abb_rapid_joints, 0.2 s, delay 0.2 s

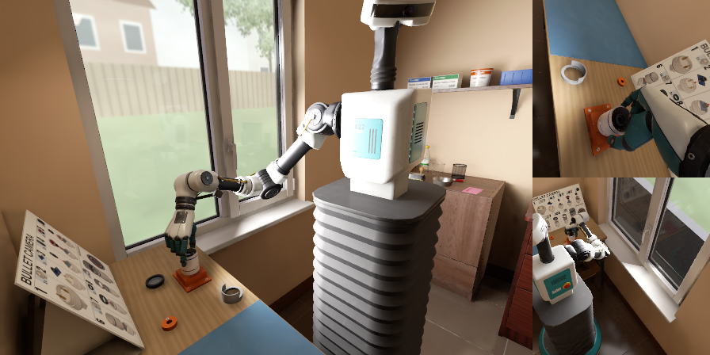R joints 14 38 101 61 -81 -35, 474 -350 84, 1 -2 -100, 72 70 -1, 40, tips 15 9 124, 15 84 125, 6 44 74, -10 40 66, -21 39 60. Torso joints 389. Base. Camera 742 326 520, -64 -72 -28, -74 68 -5
MoveAbsJ [13.8,38.2,100.6,60.7,-80.8,-35.2], vmax, fine, tool0;
g_MoveTo 39.6;
Set_thumb [15.0,9.3,124.3];
Set_index [14.9,84.0,125.4];
Set_middle [6.5,43.7,73.9];
Set_ring [-9.8,40.0,66.0];
Set_little [-21.4,38.9,59.8];
Set_torso [389.2];
Set_base [0.0,0.0,0.0];

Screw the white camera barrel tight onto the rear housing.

MoveAbsJ [30.5,32.3,80.2,68.3,-106.3,-76.6], vmax, fine, tool0;
Set_thumb [14.9,9.4,124.3];
Set_index [14.9,84.5,125.4];
Set_middle [6.5,43.7,74.0];
Set_ring [-9.9,40.0,65.7];
Set_little [-21.3,38.8,59.9];
Set_base [-0.1,-0.1,0.0];
